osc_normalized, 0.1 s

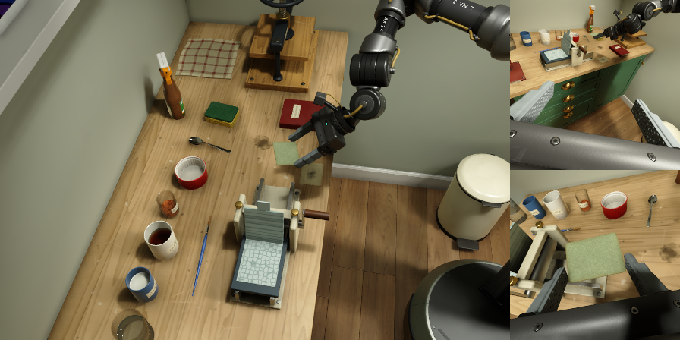R 486 -549 164, 73 -33 -60, -46 -88 -8, 80. L 445 73 331, 8 -92 -39, -100 -7 -4, 110. Camera 924 24 1068, -28 -52 -81, -83 55 -7

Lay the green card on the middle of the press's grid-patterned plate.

[0.119, 0.050, 0.078, 0.004, -0.014, 0.044, -0.43, 0.000, 0.000, 0.000, 0.000, 0.000, 0.000, -1.00]
